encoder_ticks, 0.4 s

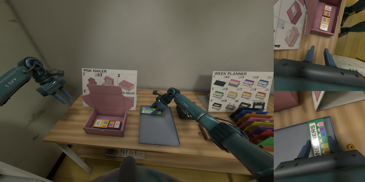R joints 46 25 -43 61 -105 74 -66, 576 -152 25, 10 54 -84, 99 -16 1, 56. L joints 69 49 -52 65 -91 103 -86, 537 356 208, -5 -34 -94, -99 16 0, 32. Torso joints 430. Base. Head -4 38. Camera 116 -6 570, 79 -6 -61, -7 -100 0
2576,2336,1563,2739,853,2886,1293,56,2833,2607,1461,2788,1009,3218,1070,32,430,0,0,2048,2001,2478

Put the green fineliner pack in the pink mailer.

2548,2385,1566,2909,845,2917,1411,50,2833,2608,1461,2789,1009,3218,1070,32,430,0,0,2048,2001,2478
